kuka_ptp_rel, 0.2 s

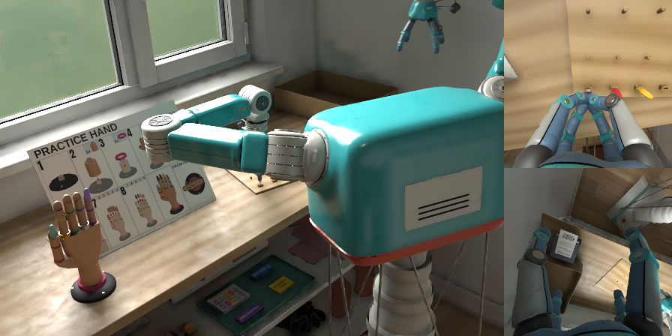R joints 130 78 -93 92 -57 105 131, 438 -324 328, 0 0 -100, 0 100 0, 126, tips 0 -73 123, 72 0 123, 0 72 123, -72 0 123. L joints 75 64 -61 123 -90 92 39, 395 221 59, 0 0 -100, 81 -59 0, 0, tips 0 6 122, 6 0 123, 0 -7 122, -6 0 123. Torso joints 298. Base. Camera -935 692 797, 84 -28 -46, -35 -93 -7

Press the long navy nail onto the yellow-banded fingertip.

L: PTP_REL {A1 0.91, A2 0.35, A3 0.73, A4 -0.02, A5 1.37, A6 0.76, A7 -0.01}
L: SET_thumb({thumb_x 0.0, thumb_y 4.0, thumb_z 5.9})
L: SET_index({index_x 4.0, index_y 0.0, index_z 8.5})
L: SET_middle({middle_x 0.0, middle_y -3.5, middle_z 8.0})
L: SET_ring({ring_x -4.0, ring_y 0.0, ring_z 8.5})
